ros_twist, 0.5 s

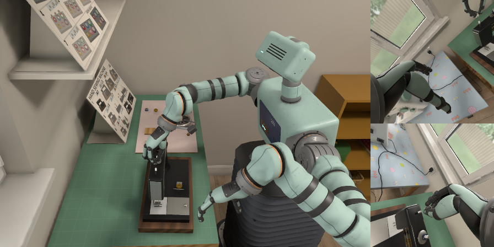R 551 93 293, 0 1 -100, 91 42 0, 4, tips 14 31 104, 20 46 105, 5 49 105. L 413 363 343, 0 0 -100, -100 0 0, 81, tips 13 10 103, 18 -89 104, 3 -90 105. Base. Camera 604 809 966, -16 -79 -59, -98 18 3

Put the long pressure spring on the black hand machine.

right_twist: {linear: {x: -0.002, y: 0.001, z: -0.016}, angular: {x: 0.00, y: 0.00, z: 0.00}}
right_gripper: {position: 0.000}
right_thumb: {thumb_x: 0.000, thumb_y: 0.000, thumb_z: 0.000}
right_index: {index_x: 0.000, index_y: 0.000, index_z: 0.000}
right_middle: {middle_x: 0.000, middle_y: 0.000, middle_z: 0.000}
left_twist: {linear: {x: 0.000, y: 0.000, z: 0.000}, angular: {x: 0.00, y: 0.00, z: 0.00}}
left_gripper: {position: 0.081}
left_thumb: {thumb_x: 0.000, thumb_y: 0.000, thumb_z: 0.000}
left_index: {index_x: 0.000, index_y: 0.000, index_z: 0.000}
left_middle: {middle_x: 0.000, middle_y: 0.000, middle_z: 0.000}
cmd_vel: {linear: {x: 0.000, y: 0.000}, angular: {z: 0.000}}
